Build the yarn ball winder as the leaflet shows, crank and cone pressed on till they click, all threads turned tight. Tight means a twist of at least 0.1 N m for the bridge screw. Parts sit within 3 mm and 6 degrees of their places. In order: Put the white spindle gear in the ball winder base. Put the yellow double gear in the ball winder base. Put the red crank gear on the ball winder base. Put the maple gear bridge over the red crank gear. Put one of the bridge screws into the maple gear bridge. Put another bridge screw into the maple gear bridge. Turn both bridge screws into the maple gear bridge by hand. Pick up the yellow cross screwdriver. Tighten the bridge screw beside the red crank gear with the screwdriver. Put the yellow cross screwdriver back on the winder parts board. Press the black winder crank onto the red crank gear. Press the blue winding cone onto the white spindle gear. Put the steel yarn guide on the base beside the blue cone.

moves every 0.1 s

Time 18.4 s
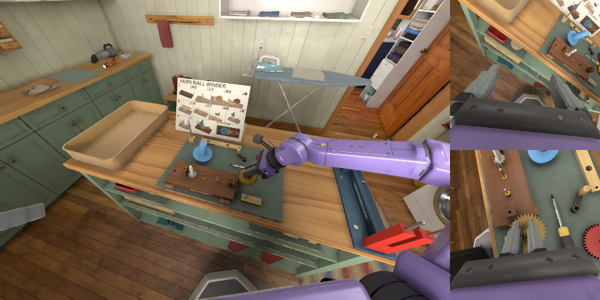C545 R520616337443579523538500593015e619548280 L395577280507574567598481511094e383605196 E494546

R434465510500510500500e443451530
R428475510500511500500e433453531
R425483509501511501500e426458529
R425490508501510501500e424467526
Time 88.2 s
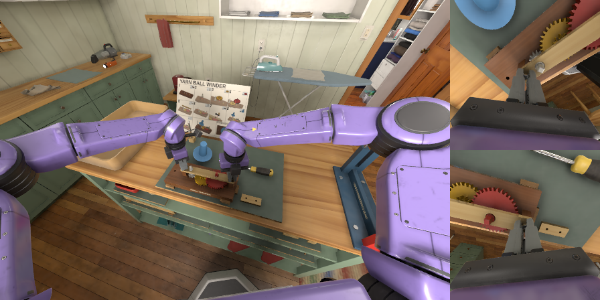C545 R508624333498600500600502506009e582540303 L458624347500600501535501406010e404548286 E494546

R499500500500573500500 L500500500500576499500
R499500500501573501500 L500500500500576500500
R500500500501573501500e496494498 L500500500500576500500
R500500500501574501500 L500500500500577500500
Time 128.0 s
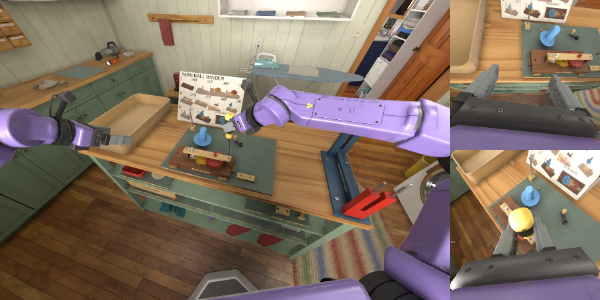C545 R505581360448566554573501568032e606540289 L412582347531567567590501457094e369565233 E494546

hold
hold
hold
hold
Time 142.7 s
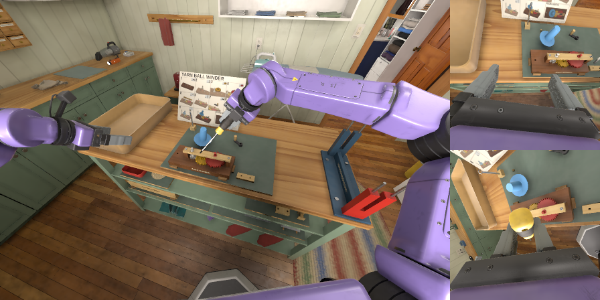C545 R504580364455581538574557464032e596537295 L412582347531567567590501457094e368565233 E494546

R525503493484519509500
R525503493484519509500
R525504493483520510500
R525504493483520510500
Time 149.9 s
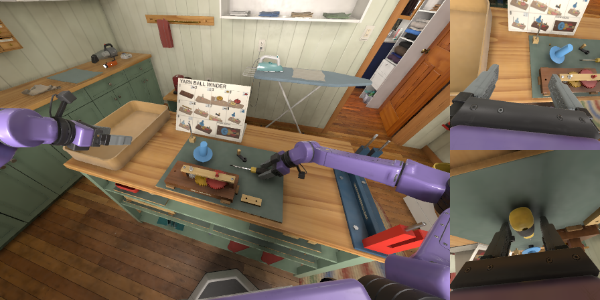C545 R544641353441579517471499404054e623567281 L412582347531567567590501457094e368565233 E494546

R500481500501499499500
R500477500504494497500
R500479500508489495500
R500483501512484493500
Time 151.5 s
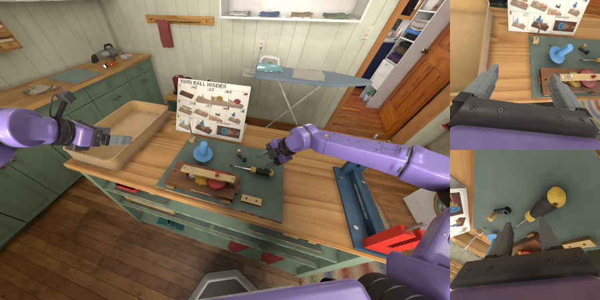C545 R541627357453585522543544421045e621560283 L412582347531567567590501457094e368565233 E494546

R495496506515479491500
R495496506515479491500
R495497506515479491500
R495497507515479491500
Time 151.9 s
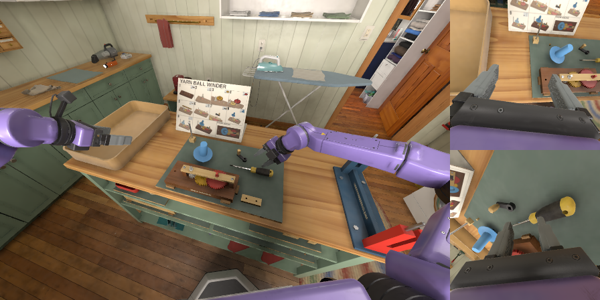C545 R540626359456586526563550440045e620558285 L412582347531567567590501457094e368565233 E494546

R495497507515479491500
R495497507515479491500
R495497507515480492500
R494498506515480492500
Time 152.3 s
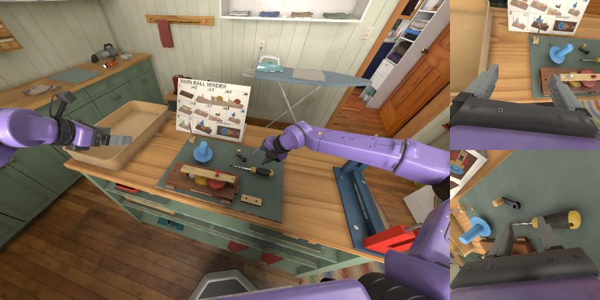C545 R538625361458586530578551464045e618557286 L412582347531567567590501457094e369565233 E494546

R494498506515480492500
R494498506515479491500
R494498507516479491500
R494499507515479491500
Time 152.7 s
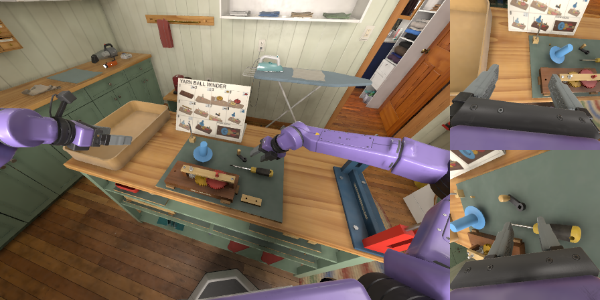C545 R536624363458584534587548489045e617557287 L412582347531567567590501457094e368565233 E494546

R493499507515479491500
R494499507515479491500
R493499507515479491500
R493499507515479491500
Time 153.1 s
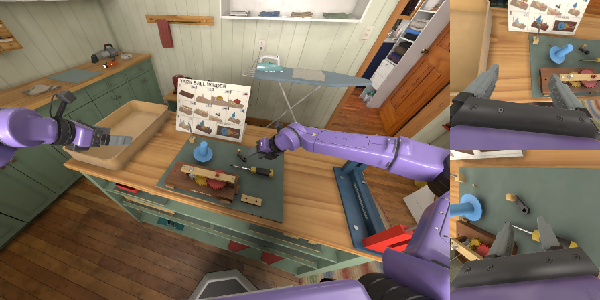C545 R535624365458582538591539516045e616556288 L412582347531567567590501457094e368565233 E494546

R493500507515479491500
R493500507515479491500
R493501508515480492500
R492501508515480492500
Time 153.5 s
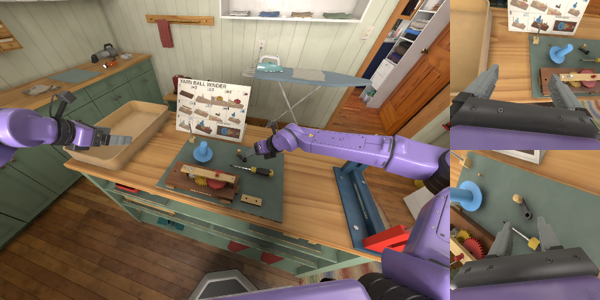C545 R532624367457580542588526540045e615556289 L412582347531567567590501457094e369565233 E494546

R492502508515480492500
R491502508515480491500
R491503508515480491500
R492505507513482492500
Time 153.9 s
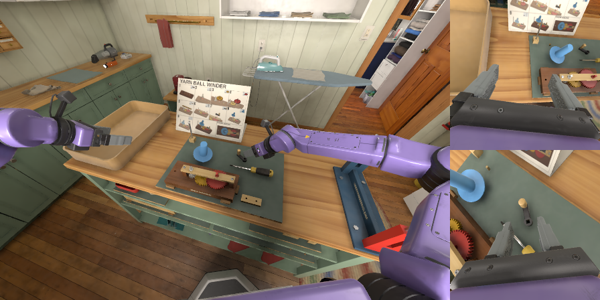C545 R530625370455577545579511560045e613556291 L412582347531567567590501457094e368565233 E494546

R493506507511484494500
R494507505508488496500
R495507505506492497500
R497506503
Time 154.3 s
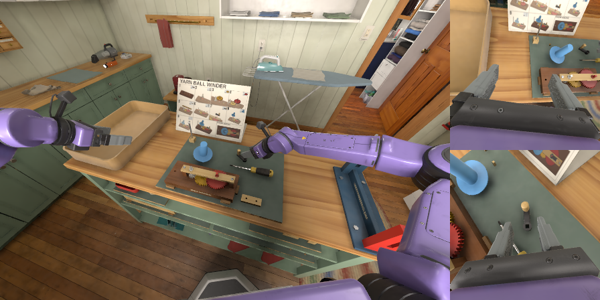C545 R528627371453575546571501570045e612557293 L411582347531567567590501457094e368565233 E494546

hold
hold
hold
hold
R499506501
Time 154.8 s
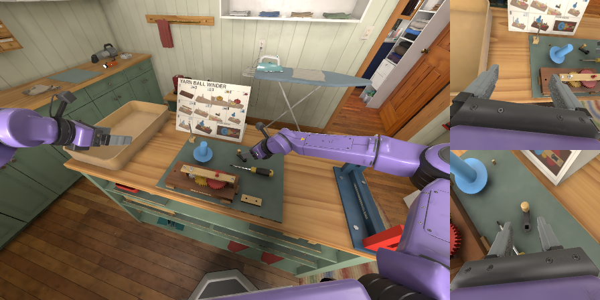C545 R528628371453575546570500571045e612557293 L411582347531567567590501457094e368565233 E494546

R497513502
R496520504
R495524505
R494525505
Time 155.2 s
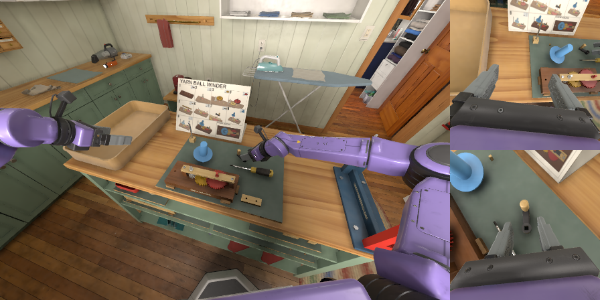C545 R526633373453575546570500571045e610559295 L412582347531567567590501457094e369565233 E494546

R494524505
R495521505
R496517504
hold
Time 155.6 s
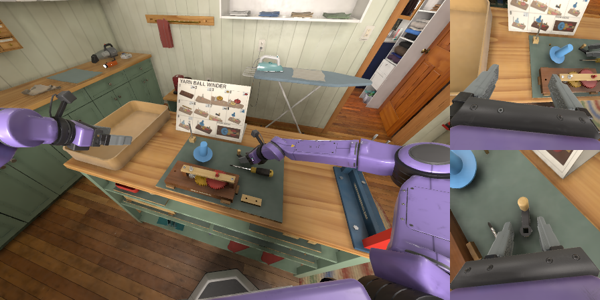C545 R525640374453575546570500571045e607561298 L412582347531567567591501457094e369565233 E494546

R498506501
hold
hold
hold
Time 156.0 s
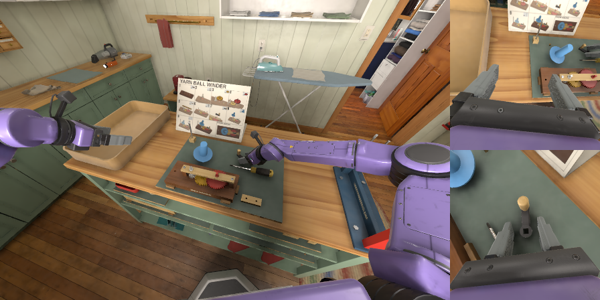C545 R525641374453575546570500571045e606562299 L412582347531567567590501457094e368565233 E494546

R500500500500500499460
R500500500500499499460
R500499500500500500473
R500499500500500500500
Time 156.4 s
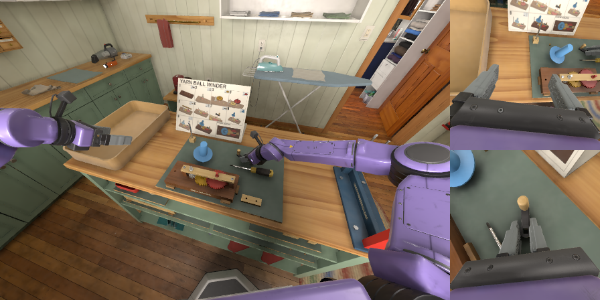C545 R525641374453576546570500571020e606562299 L412582347531567567590501457094e369565233 E494546

hold
hold
R499491499
R497481496500502500500
R490470489500507500500
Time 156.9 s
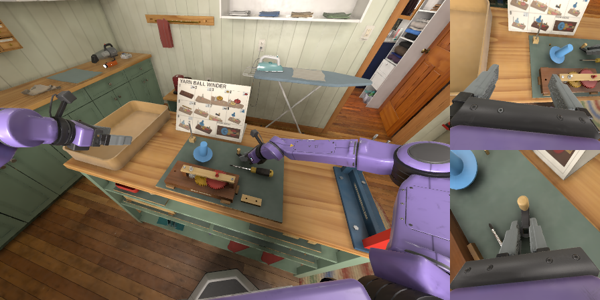C545 R524638374454576546571500571020e606561298 L411582347531567567590501457094e368565233 E494546

R482464480500514500500
R475464473500520500500
R472466471501524500500
R473469471501526500500
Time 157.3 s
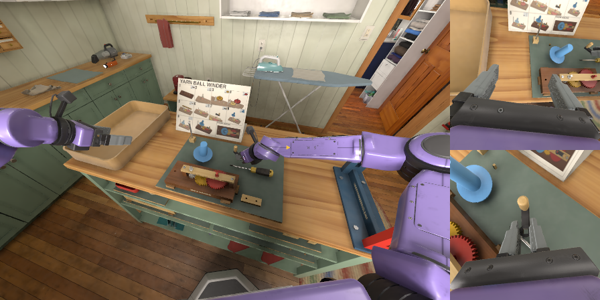C545 R517628366463576554583500556020e605555298 L412582347531567567590501457094e368565233 E494546

R474472472501527500500
R475475472501527501500
R475477471501527500500
R474478470501527500500
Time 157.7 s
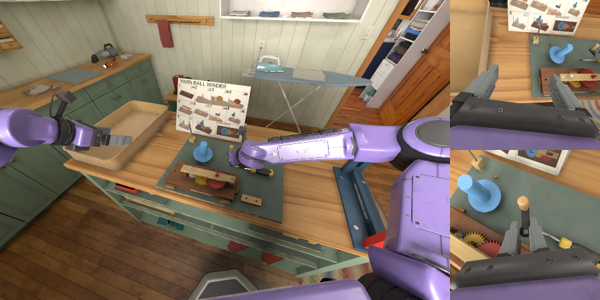C545 R510620358479576562595500531020e597548300 L411582347531567567591501457094e368565233 E494546

R474479469500526500500
R473479467500526500500
R472480465500525500500
R471483465500522500500
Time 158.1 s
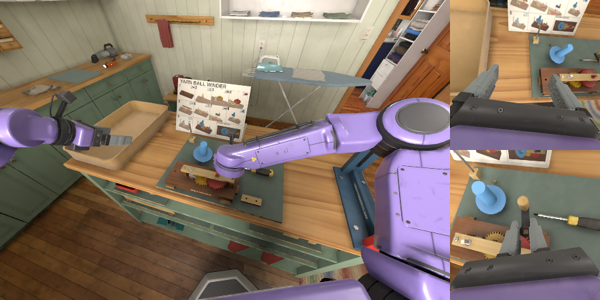C545 R502614348496575566600500505020e583540303 L412582347531567567591501457094e368565233 E494546

R472487467500519500500
R477497473500513500500
R483505480500508500500
R490513488
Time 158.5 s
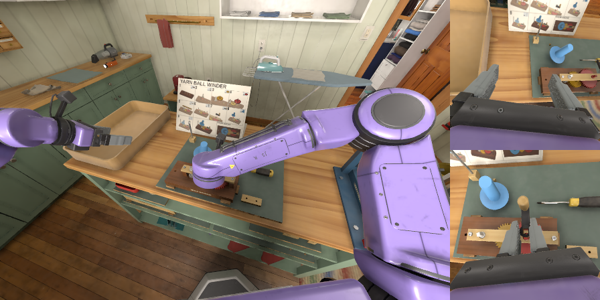C545 R495613340506575565600500491020e569536304 L412582347531567567591501457094e369565233 E494546

R495516494
R499513498
hold
hold
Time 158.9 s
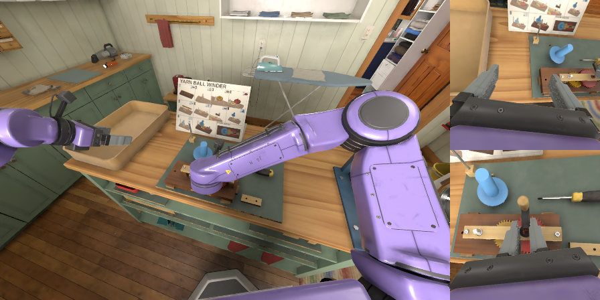C545 R494616339506576565600500491020e566538305 L412582347531567567590501457094e369565233 E494546

R500501500
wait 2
R500501500
hold
R500503499
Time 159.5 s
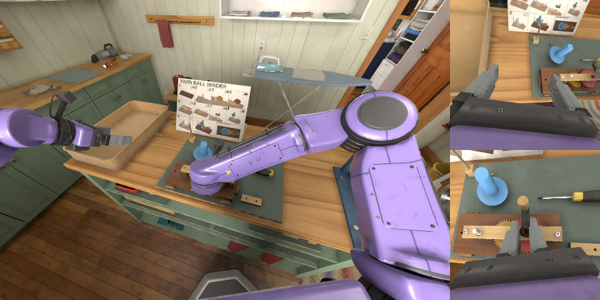C545 R494617339506576565600500491020e566538305 L412582347531567567590501457094e369565233 E494546

R500504499
R500506499
R500507500
R500508500
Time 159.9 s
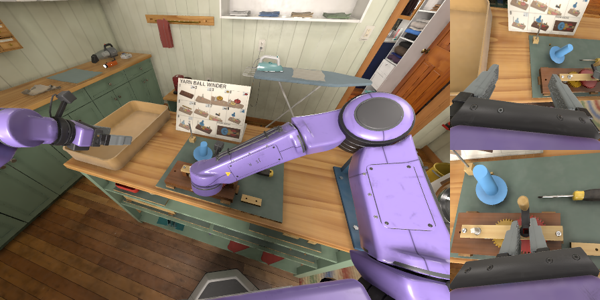C545 R494618339506575565600500491020e566539306 L412582347531567567590501457094e369565233 E494546

R500508500
R500508500
R500507500
R500507500
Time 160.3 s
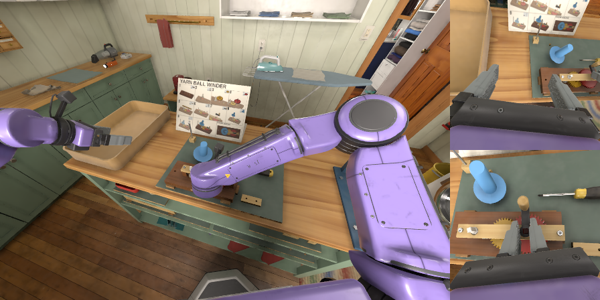C545 R494621339506576565600500491020e565540306 L412582347531567567590501457094e369565233 E494546

R500507500
R500507500
R500509500
R500512500
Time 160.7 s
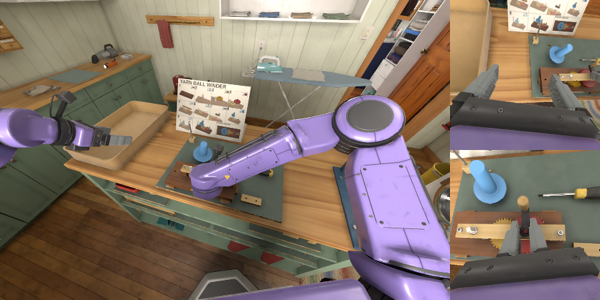C545 R494621340506575566600500491020e564541307 L411582347531567568590501457094e368565234 E494546

R500514500
R501515500
R500501502500500500500
R500501501498500500500
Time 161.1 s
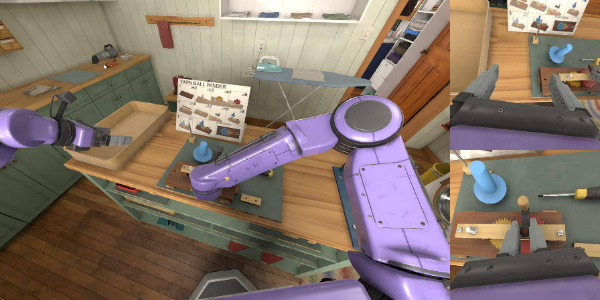C545 R494622340506574567600500491020e563541307 L411582347531567568590501457094e368565234 E494546

hold
hold
hold
hold
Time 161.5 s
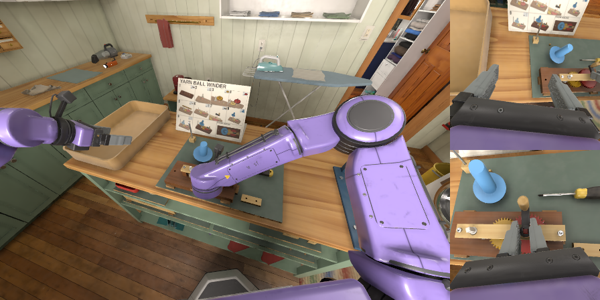C545 R494621339506575566600500491020e564540307 L411582347531567567590501457094e368565233 E494546

R500501500500500500522
R500501500499501500500
hold
hold
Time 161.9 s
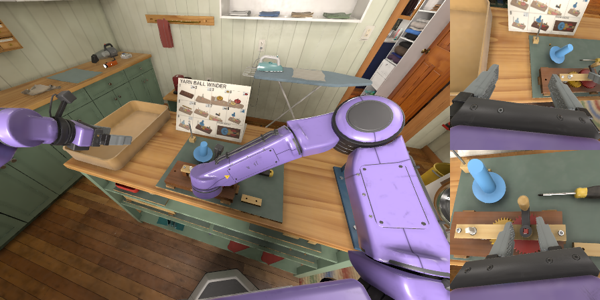C545 R494622339507575565600500490042e564541306 L412582347531567567590501457094e369565233 E494546

hold
hold
R500491496 L508501502
R500481493500499500500 L517502504
R504470494501493500500 L533506508500499502500
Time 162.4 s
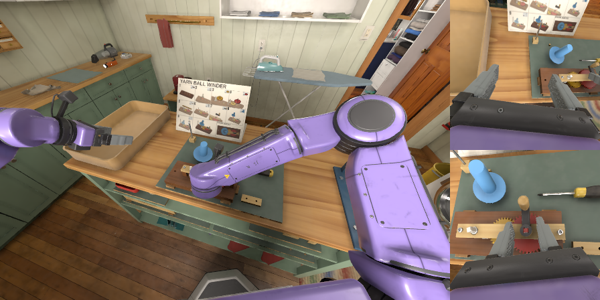C545 R494620338507576565599500490042e565540306 L413582348531567567590501457094e369565234 E494546

R509466498501486501540 L546510511500497503478
R514470505502480501540 L558515514500495504500
R519477511502476501534 L564519517499494505500
R520485516503474501500 L567522518499494506500
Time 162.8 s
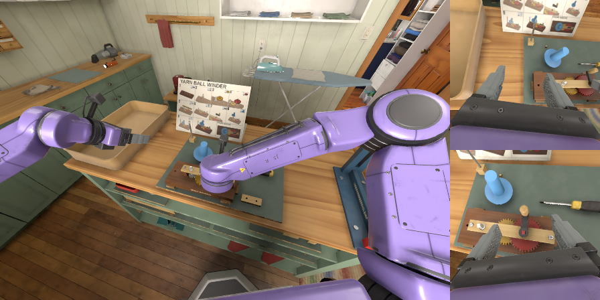C545 R497611339495574567600501506094e577536303 L427585352526568568592504461072e371558243 E494546

R520490517503473501500 L567524518499493507500
R519494518503473502500 L566525518500493508500
R519495517503473502500 L566525518500492508500
R519497517503473502500 L565526519500492508500
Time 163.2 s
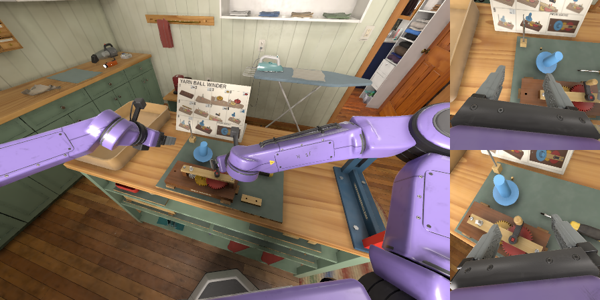C545 R503608344476572565594501534094e595541298 L447593357515571569594511468072e380548259 E494546

R519498516503473501500 L565528520500492507500
R519499517503473501500 L562530521500493506500
R519499517503473501500 L558531520500494505500
R520500518503473502500 L549531519500496505500
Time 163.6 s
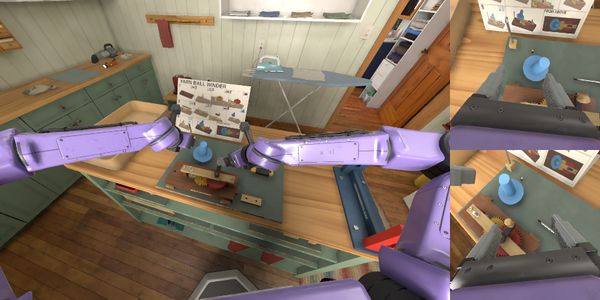C545 R508608349458570557581501558094e608548292 L465601363505572569595517475072e397543277 E494546

R521500518503474502500 L539529518500497504500
R521500519502476502500 L525525515
R520501518502480502500 L514521512
R518501516502485501500 L506514508
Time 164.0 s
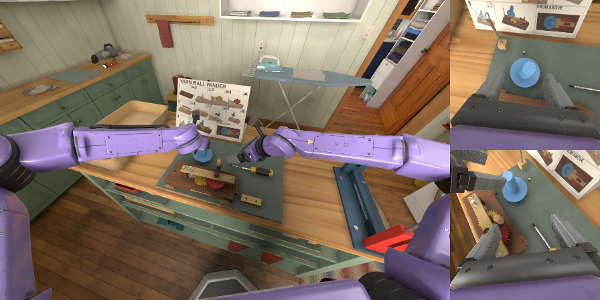C545 R514608355443568546564501577094e615553287 L475610368501573569595521477072e408544286 E494546

R515502514502490501500
R510502509
hold
hold
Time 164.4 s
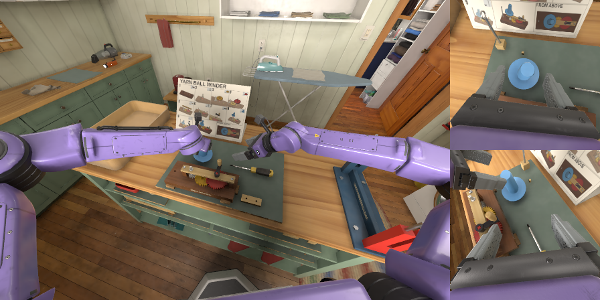C545 R518609358439567542557500582094e618555286 L476612370501572569595521477072e409546287 E494546

hold
R500500500
hold
L500501500
L499506503
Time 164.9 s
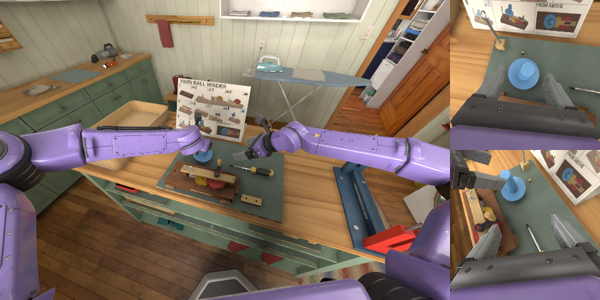C545 R518609358439567542557500582094e618556286 L476612370501572569595521477072e409546287 E494546

L499514507500499500500
L498522511
L499528514
L499529515
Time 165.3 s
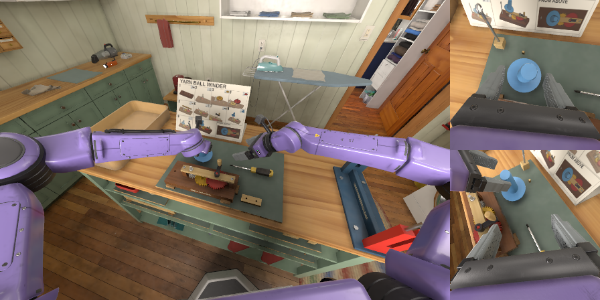C545 R518609358439567542557500582094e618556286 L475618373500572569595521478072e411548289 E494546

L500528514
L500526514
L500525512
L500522511
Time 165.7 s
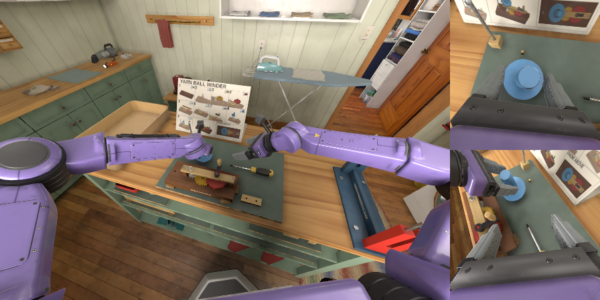C545 R518609358439567542557500582094e618556286 L475626377500573569595521478072e413554292 E494546

L500518509
L500512506
hold
hold
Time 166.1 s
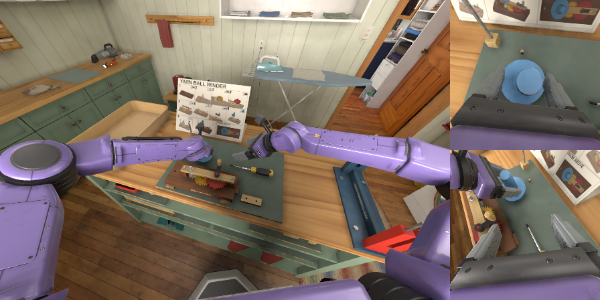C545 R518609358439567542557500582094e618556286 L475630379500572569595521478072e414557293 E494546

hold
hold
L500500500500500500460
L500500500500500500460
L500500500500500500460
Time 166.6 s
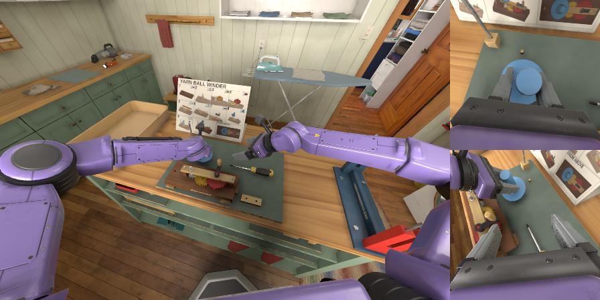C545 R518609358439567542557500582094e618556286 L475630379500572569595521478040e414557293 E494546

L500500500500500500490
L500500500500500500490
L500500500500500500490
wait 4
L499489498500501500500
L499479495500503500500
L497465486501509499500
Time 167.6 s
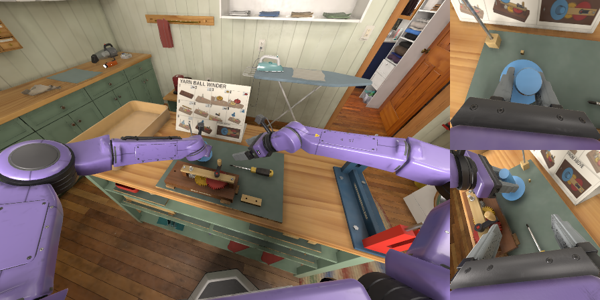C545 R518609358439567542557500582094e618556286 L475628378501572569595521478039e414556293 E494546

L495458475500516500500
L493457467500522500500
L493459463500526500500
L493463461500527499500
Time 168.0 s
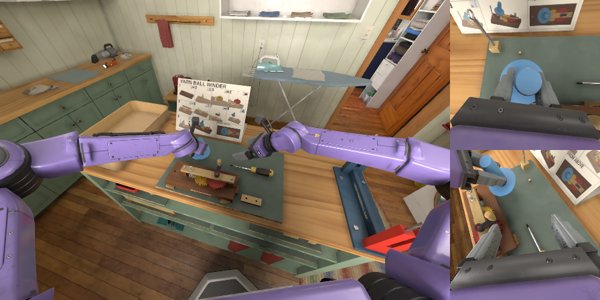C545 R518609358439567542557500582094e618556286 L474616371513572568590521461039e403550285 E494546

L494466460500528499500
L493468459500528500500
L493470458500527500500
L492473458500524500500
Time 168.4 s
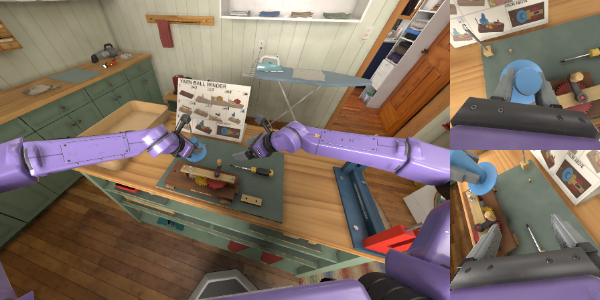C545 R518609358439567542557500582094e618556286 L472606359532572562575521437039e391548274 E494546

L492478460500520500500
L493489466500515500500
L494500475499510500500
L496510484
